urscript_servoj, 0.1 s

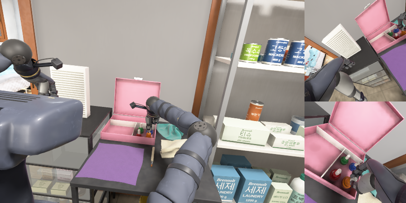R joints 118 37 -117 72 88 -60 45, 700 -272 77, 0 0 -100, 99 -14 0, 6, tips 15 35 124, 24 53 126, 6 57 126, -10 42 56, -22 41 51. L joints 134 38 -86 96 97 -98 59, 482 147 287, 0 0 -100, -100 0 0, 96, tips 15 12 123, 21 -106 124, 4 -106 125, -13 -107 122, -28 -104 102. Torso joints 451. Base. Camera -154 -187 545, 94 -10 -33, -7 -99 9
servoj([2.0580, 0.6492, -2.0375, 1.2648, 1.5405, -1.0524, 0.7887]) # right
rq_move(240) # right
set_thumb([0.015, 0.035, 0.124]) # right
set_index([0.024, 0.053, 0.126]) # right
set_middle([0.006, 0.057, 0.126]) # right
set_ring([-0.010, 0.042, 0.056]) # right
set_little([-0.022, 0.041, 0.051]) # right
servoj([2.3437, 0.6690, -1.5052, 1.6836, 1.6881, -1.7032, 1.0266]) # left
rq_move(0) # left
set_thumb([0.015, 0.012, 0.123]) # left
set_index([0.021, -0.106, 0.124]) # left
set_middle([0.004, -0.106, 0.125]) # left
set_ring([-0.013, -0.107, 0.122]) # left
set_little([-0.028, -0.104, 0.102]) # left
set_torso([0.451])
set_base([0.000, 0.000, 0.0000])

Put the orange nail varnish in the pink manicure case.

servoj([2.0492, 0.6524, -2.0392, 1.2719, 1.5312, -1.0437, 0.7970]) # right
rq_move(255) # right
set_thumb([0.016, 0.048, 0.120]) # right
set_index([0.022, 0.047, 0.123]) # right
set_middle([0.006, 0.049, 0.122]) # right
set_little([-0.021, 0.040, 0.052]) # right
